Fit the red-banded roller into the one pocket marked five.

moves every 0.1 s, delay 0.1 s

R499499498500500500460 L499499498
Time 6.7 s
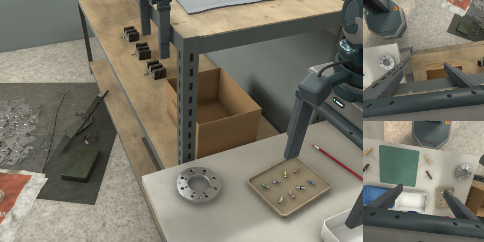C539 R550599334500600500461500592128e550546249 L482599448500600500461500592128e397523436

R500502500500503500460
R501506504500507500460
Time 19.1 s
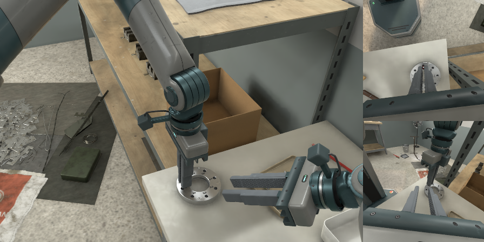C539 R523635362424550542549500587030e550608252 L501657385500600500464500593007e452536429

L500503498500509500500
L500502499500509500500
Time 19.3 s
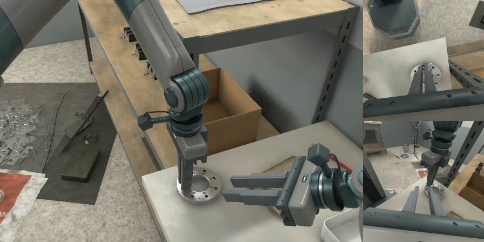C539 R523634362424550542549500587030e550608252 L501658385500600500468500595007e453536429

L500502499500509499500
L500502498500509499500
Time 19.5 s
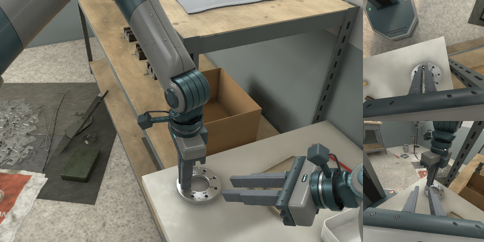C539 R522634362424550542549500587030e550607252 L501658385500600500475500597007e453536429

hold
hold
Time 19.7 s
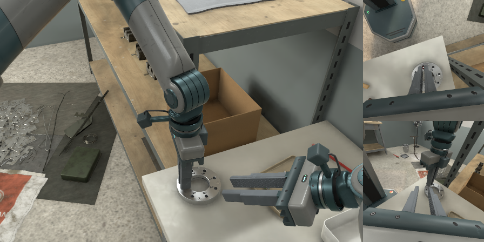C539 R522634362424550542549500587030e550608252 L501658385500600500479500598007e453537429

hold
hold
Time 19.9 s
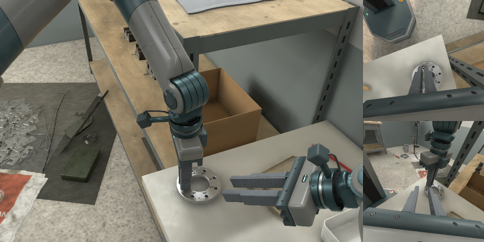C539 R523635362424550542549500587030e550608252 L501659385500600500481500598007e453537429

hold
L500501499500502500500
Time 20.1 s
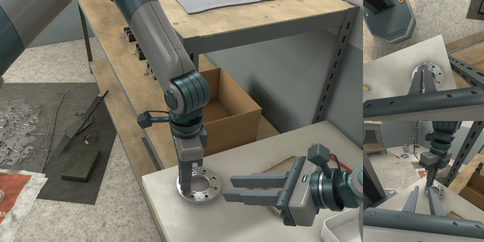C539 R523634362424550542549500587030e550608252 L501659385500600500481500598007e453537429

L500503498500503500500
L500505498500504500500
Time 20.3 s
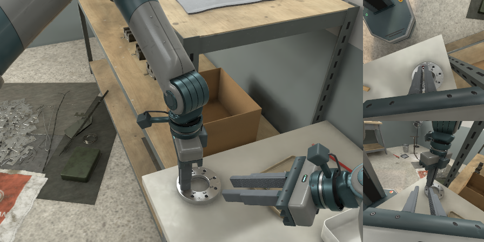C539 R522634362424550542549500587030e550608252 L501659385500600500482500598007e453537429

L499505498500504500500
hold
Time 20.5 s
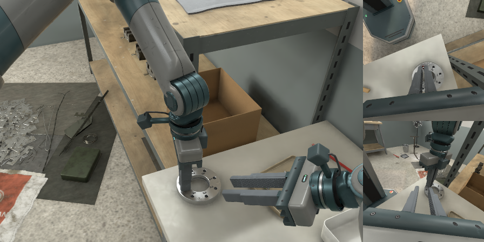C539 R523634362424550542549500587030e550608252 L501660385500600500484500599007e454537429

L499501498500502500500
hold
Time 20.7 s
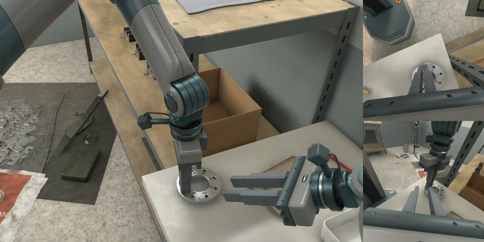C539 R523634362424550542549500587030e550607252 L501660384500600500486500599007e454538429

hold
hold
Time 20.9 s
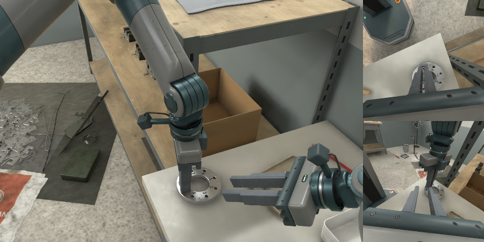C539 R522634362424550542549500587030e550608252 L501660384500600500486500599007e454538429

L499501498500500500519
hold
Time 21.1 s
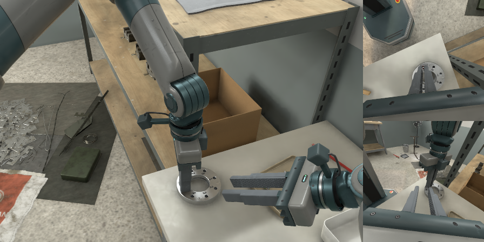C539 R522634362424550542549500587030e550608252 L501660384500600500487500599008e454538429

hold
hold
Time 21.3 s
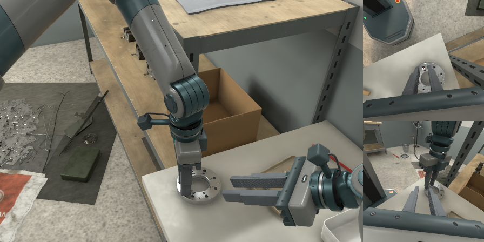C539 R523635362424550542549500587030e550608252 L501661384500600500487500599026e454538429

hold
L500496500
L500491500
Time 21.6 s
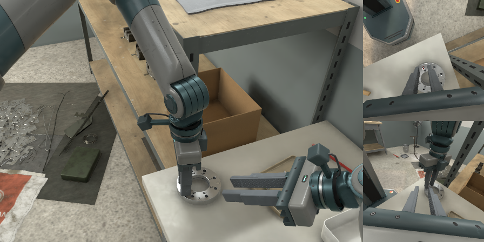C539 R523634362424550542549500587030e550608252 L501661384500600500487500599026e454538429

L500480499
L499469499e486486501
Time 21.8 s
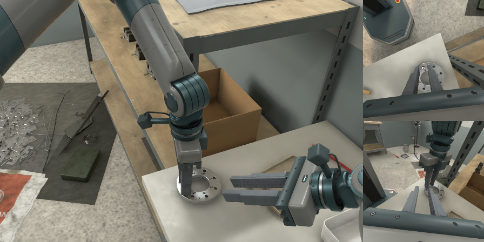C539 R523634362424550542549500587030e550608252 L501660384500600500487500599026e454538429

L499458499e481481501
L499453499
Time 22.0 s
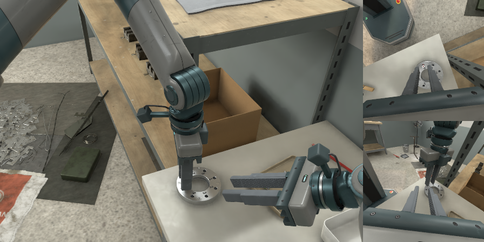C539 R523635362424550542549500587030e550608252 L501653384500600500486500599026e450534429

L499458498
L499469498
